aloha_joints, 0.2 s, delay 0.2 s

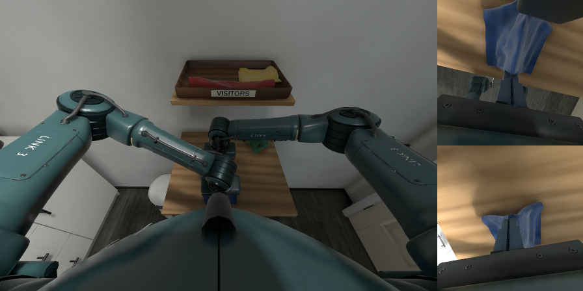R joints 78 14 -100 89 -108 76 79, 450 -3 101, 11 0 -99, 1 -100 0, 2. L joints 85 10 -113 115 64 -74 113, 326 -5 102, 19 0 -98, 2 -100 0, 2. Torso joints 430. Base. Head 0 48. Camera 108 0 596, 67 0 -74, 0 -100 0
[1.491, 0.180, -1.979, 2.011, 1.118, -1.297, 1.972, 0.02, 1.361, 0.243, -1.744, 1.562, -1.883, 1.325, 1.372, 0.02, 0.430, 0.000, 0.000, 0.000, 0.001, 0.838]

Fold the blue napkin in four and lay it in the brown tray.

[1.571, 0.186, -1.945, 2.126, 1.140, -1.354, 1.930, 0.03, 1.422, 0.305, -1.717, 1.694, -1.860, 1.371, 1.546, 0.03, 0.430, 0.000, 0.000, 0.000, 0.003, 0.836]
